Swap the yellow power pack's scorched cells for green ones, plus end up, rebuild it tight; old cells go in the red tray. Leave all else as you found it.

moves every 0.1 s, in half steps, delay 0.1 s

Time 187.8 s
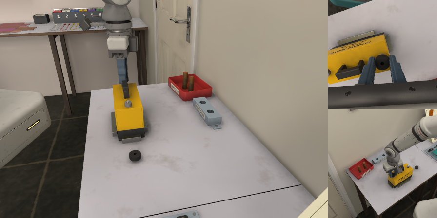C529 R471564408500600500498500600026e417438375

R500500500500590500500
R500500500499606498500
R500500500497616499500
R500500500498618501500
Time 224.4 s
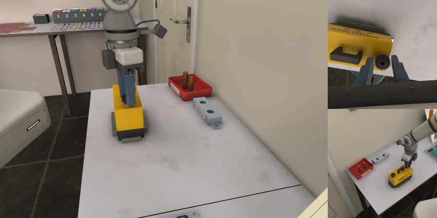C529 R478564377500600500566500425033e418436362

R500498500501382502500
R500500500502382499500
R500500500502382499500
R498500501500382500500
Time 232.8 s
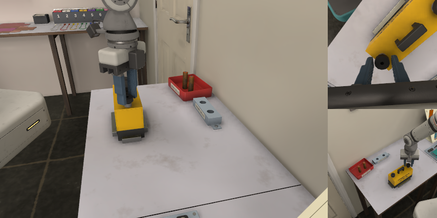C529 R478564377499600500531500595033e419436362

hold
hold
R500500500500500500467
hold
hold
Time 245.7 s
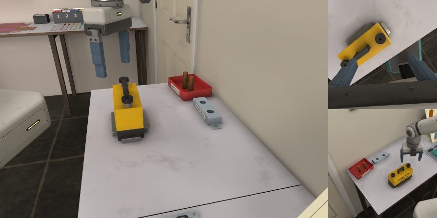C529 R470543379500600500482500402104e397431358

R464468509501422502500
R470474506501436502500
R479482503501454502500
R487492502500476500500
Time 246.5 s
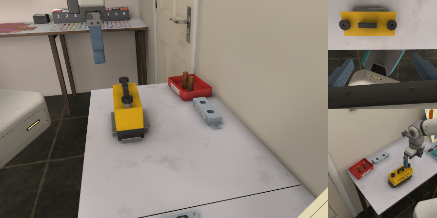C529 R464537380500600500531500405110e389430355

hold
R500500500
hold
hold
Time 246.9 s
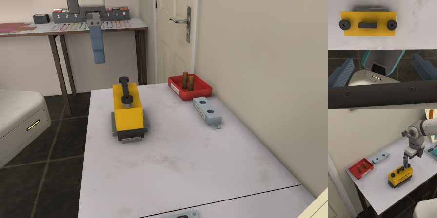C529 R464537380500600500531500405110e389430355

hold
hold
hold
hold
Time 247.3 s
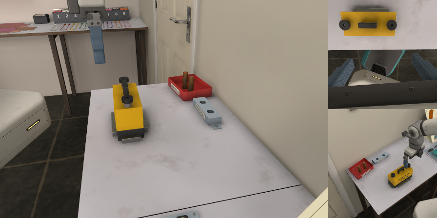C529 R464537380500600500531500405110e389430355

done
